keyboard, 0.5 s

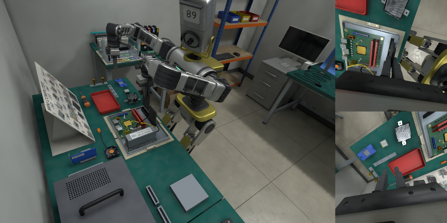R -245 558 1032, 0 100 0, 29 0 -96, 20. L -40 622 865, 0 100 0, 85 0 53, 6. Base. Camera 777, 8 64 76, 99 -13 0

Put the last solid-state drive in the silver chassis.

L> f12 x6
